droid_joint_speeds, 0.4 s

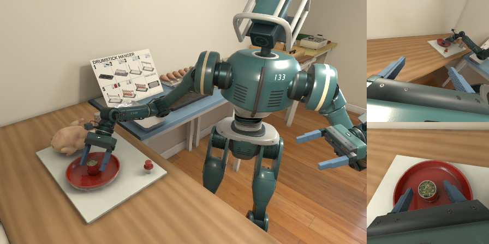R joints -14 40 38 100 -122 64 -21, 422 -562 56, 72 -3 -69, -3 -100 1, 78. L joints 11 39 14 134 -82 78 -25, 370 164 274, 35 -88 -33, -93 -37 -1, 110. Torso joints 434. Base. Camera 998 -55 693, -82 -22 -52, -28 96 4

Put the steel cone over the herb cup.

[-0.28, -0.07, 0.54, 0.41, 0.03, 0.33, 0.24, 0.29, 0.00, 0.00, 0.00, 0.00, 0.00, 0.00, 0.00, 0.00, 0.001, 0.000, 0.000, 0.000]
